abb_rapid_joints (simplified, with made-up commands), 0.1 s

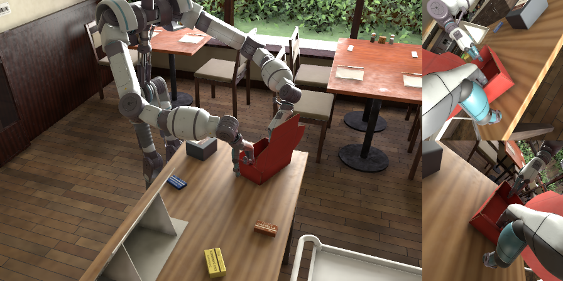R joints 60 24 -46 63 69 -70 -76, 818 -146 58, 26 -16 -95, -1 99 -17, 41, tips 22 12 152, 22 94 153, 9 54 88. L joints 69 33 -72 65 98 -51 -77, 809 137 57, 27 0 -96, -3 100 -1, 40, tips 21 -19 153, 21 -103 155, 9 -55 93. Torso joints 556. Base. Camera 1673 -1234 1111, -59 60 -54, 72 69 -1
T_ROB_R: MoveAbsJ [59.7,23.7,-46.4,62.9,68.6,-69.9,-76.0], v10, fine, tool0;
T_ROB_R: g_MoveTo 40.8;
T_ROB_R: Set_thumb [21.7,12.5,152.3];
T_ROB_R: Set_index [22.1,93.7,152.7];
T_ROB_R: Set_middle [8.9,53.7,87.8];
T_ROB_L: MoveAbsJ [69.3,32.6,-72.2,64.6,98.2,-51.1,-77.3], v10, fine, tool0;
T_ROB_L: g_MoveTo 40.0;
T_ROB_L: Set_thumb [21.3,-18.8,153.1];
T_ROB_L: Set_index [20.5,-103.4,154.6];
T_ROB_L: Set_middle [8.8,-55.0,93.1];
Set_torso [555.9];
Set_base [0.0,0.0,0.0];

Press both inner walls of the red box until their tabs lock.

T_ROB_R: MoveAbsJ [60.9,23.7,-47.3,62.2,67.2,-70.6,-75.9], v500, fine, tool0;
T_ROB_R: g_MoveTo 42.8;
T_ROB_R: Set_thumb [21.2,12.5,152.2];
T_ROB_R: Set_index [22.1,96.7,152.7];
T_ROB_R: Set_middle [8.0,55.3,95.8];
T_ROB_L: MoveAbsJ [70.9,32.3,-73.1,64.0,96.6,-52.1,-76.5], v400, fine, tool0;
T_ROB_L: g_MoveTo 25.0;
T_ROB_L: Set_thumb [21.3,-18.4,153.9];
T_ROB_L: Set_index [22.0,-92.3,154.1];
T_ROB_L: Set_middle [8.1,-54.4,94.4];
Set_torso [549.5];
Set_base [-0.2,-0.1,0.0];
